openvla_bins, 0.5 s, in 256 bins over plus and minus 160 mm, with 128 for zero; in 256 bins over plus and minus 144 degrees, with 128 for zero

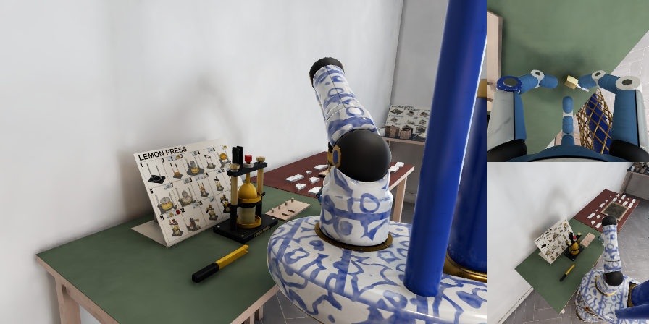R 334 183 1222, -2 97 25, 74 18 -65, 36, tips 0 -26 133, 23 13 133, -22 13 133. Base. Camera 493, 2 -97 -24

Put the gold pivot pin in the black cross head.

128 145 131 128 128 128 65 128 128 128 128 128 128 128 128 128 128 128 128
